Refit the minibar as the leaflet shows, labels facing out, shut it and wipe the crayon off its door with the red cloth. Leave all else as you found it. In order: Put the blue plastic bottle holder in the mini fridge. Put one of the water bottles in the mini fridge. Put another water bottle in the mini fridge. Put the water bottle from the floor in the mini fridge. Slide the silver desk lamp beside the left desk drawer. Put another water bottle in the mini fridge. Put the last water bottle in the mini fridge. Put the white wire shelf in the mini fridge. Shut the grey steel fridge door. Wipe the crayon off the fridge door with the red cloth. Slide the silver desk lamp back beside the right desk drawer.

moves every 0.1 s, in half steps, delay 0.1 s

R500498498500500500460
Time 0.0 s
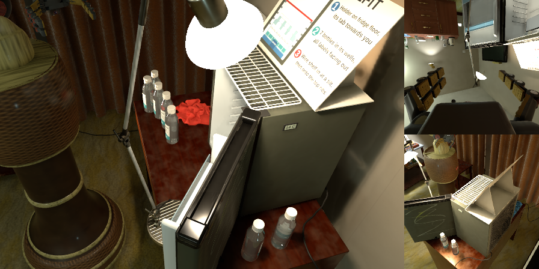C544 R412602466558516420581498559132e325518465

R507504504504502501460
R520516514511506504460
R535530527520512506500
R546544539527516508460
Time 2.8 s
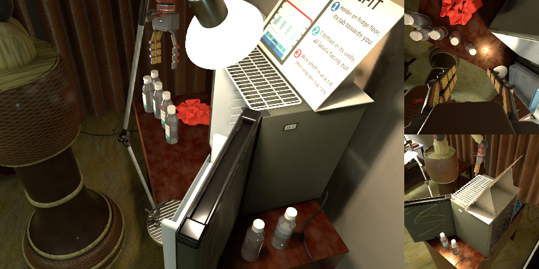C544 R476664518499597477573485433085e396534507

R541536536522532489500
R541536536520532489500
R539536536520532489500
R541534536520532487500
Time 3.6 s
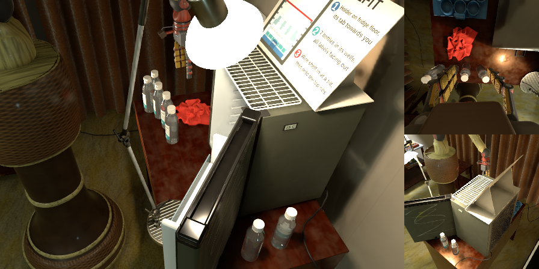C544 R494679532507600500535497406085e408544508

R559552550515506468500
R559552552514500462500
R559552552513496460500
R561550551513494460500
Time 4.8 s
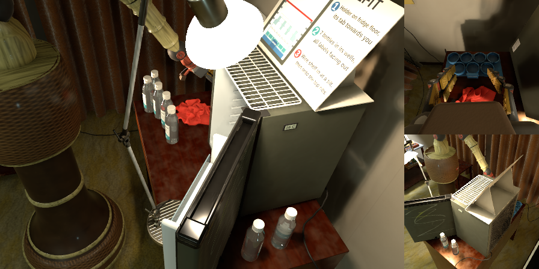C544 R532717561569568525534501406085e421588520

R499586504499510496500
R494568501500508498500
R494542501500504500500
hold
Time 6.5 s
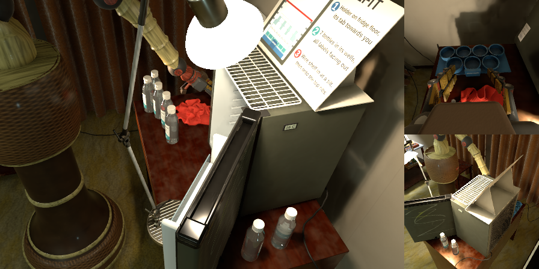C544 R534735562571567521528500404085e426606524

R539564507
R534556506
R526536506
R513512503
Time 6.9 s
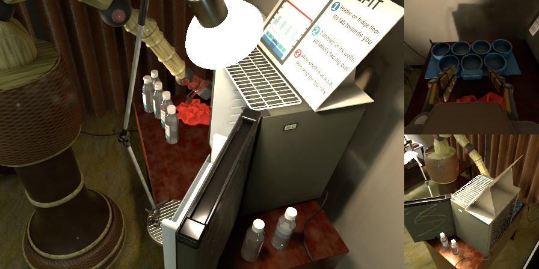C544 R542748564571567522529500404085e430620524

R500502500
hold
R498496499500500500460
R498496499500500500460
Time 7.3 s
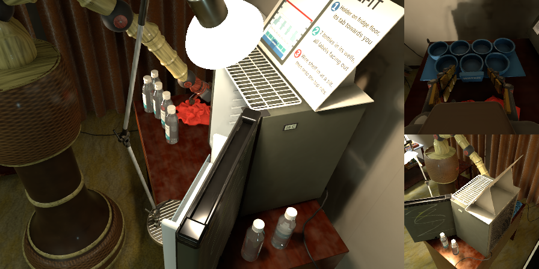C544 R543749564571567522529500404085e430621524

R498496499500500500460
hold
R498496500500500500460
R498496499500500500465
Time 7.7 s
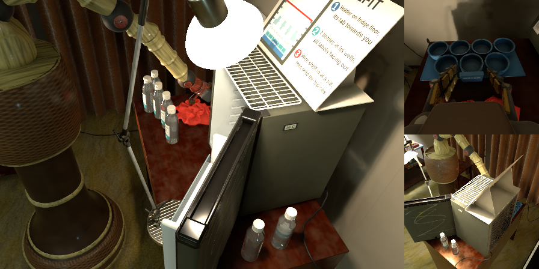C544 R543749564571567522529500404077e430621524

R498496499
hold
hold
hold
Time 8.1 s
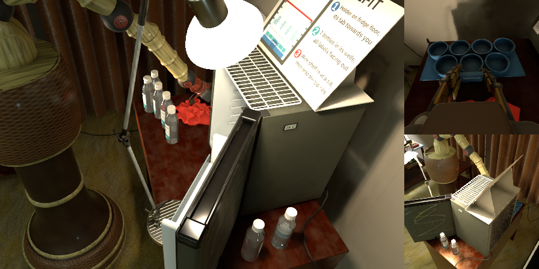C544 R543749564571567522529500404055e430621524

hold
hold
R498492499
R498480499
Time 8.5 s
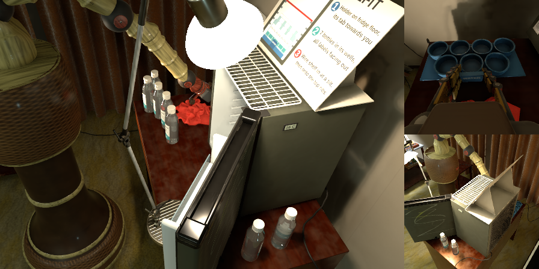C544 R543749564571567522529500404054e430621524

R498464499
R500442500
R500432500
R498440499
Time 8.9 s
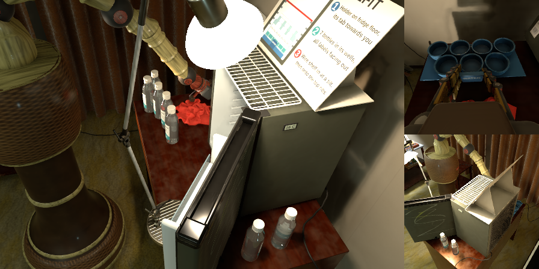C544 R543743564570568522529500404054e430612524

R498454499e494486499
R498476500e494504501
R500486502e501510504
Re505512505
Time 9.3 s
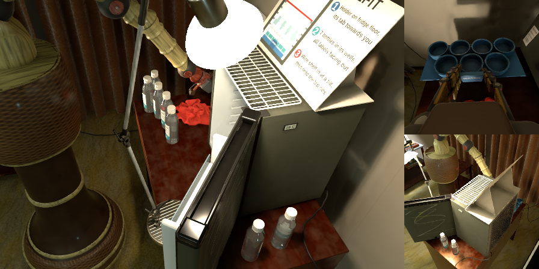C544 R543735564570568521529500404054e428609524

R498494499
hold
R493488497
R479478497500502500500
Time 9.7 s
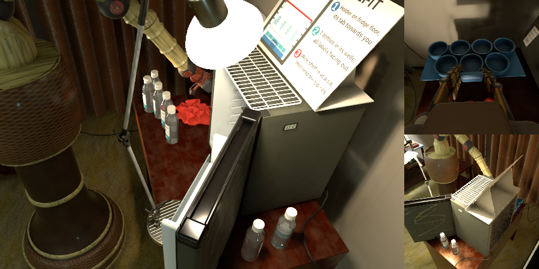C544 R543736564570568521529500404054e428609523

R457464493499504502500
R437446492497506507500
R418434490496508511500
R410428492497508513500
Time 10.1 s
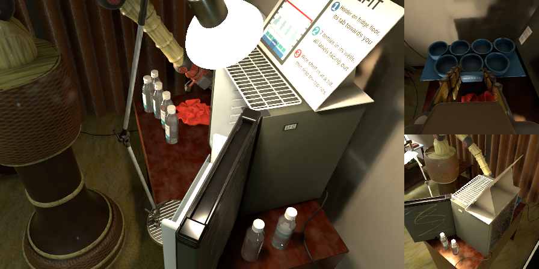C544 R534728563569570519526500403054e425592525

R406430491497508513500
R406432491496508511500
R406432491498508511500
R405434489498508511500
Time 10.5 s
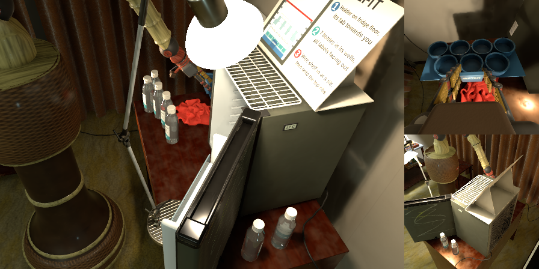C544 R515715561563576513520500402054e418570527

R405436487498506511500
R401440482498506509500
R402442478498506509500
R402444467497506507500
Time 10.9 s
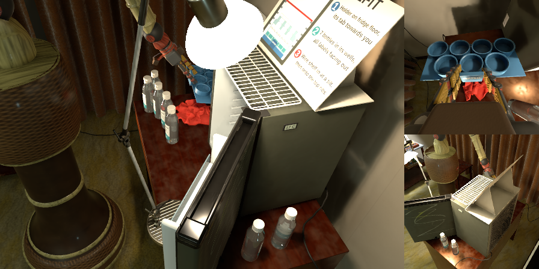C544 R496702559558581510516501401054e409552527

R406446458496506507500
R411452443495506505500
R422454430495506505500
R437460414495504503500e464454459
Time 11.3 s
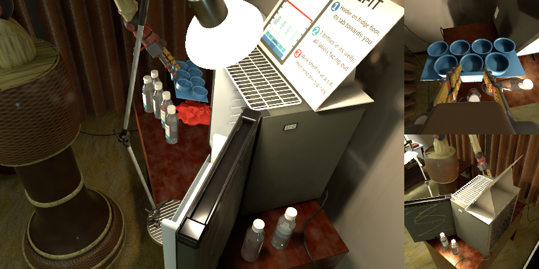C544 R479693551555583506512499401054e401541524

R451466403494504501500e466464450
R467474393e473476445
R482474389496502499500
R494478386495500497500
